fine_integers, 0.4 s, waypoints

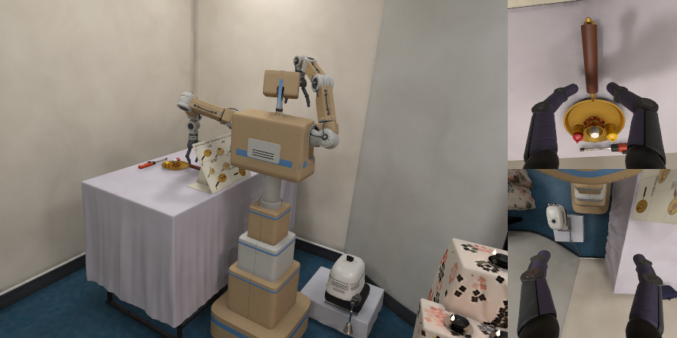R 282 34 1421, 0 0 -100, 0 100 0, 126, tips 0 -74 146, 0 74 147. L 48 615 988, -1 0 -100, -100 3 1, 44, tips 0 30 146, 0 -30 147. Base. Camera -1725 -909 1765, 81 49 -33, 53 -84 6
28212,3375,142138,3,-31400,27,12610,0,-7438,14612,0,7363,14674,4810,61518,98798,21845,-22501,-41,4397,0,3046,14584,0,-3012,14692,0,0,0

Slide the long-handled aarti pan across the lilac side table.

28239,3414,142122,5,-31406,22,12610,0,-7436,14613,0,7360,14675,4962,61545,95548,21876,-22535,77,4432,0,3043,14580,0,-3017,14687,17,9,0
